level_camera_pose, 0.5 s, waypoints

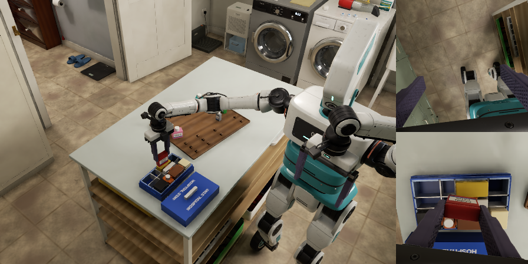R -154 1113 1097, 1 100 0, 73 -1 68, 56. L 365 777 634, 0 100 0, -67 0 74, 128. Base. Camera 1259, 1 66 75, 100 -1 0
R461778524501600500573499568056 L591694409500600500433500574128 B500500500

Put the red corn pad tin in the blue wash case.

R453781505500600500560500580046
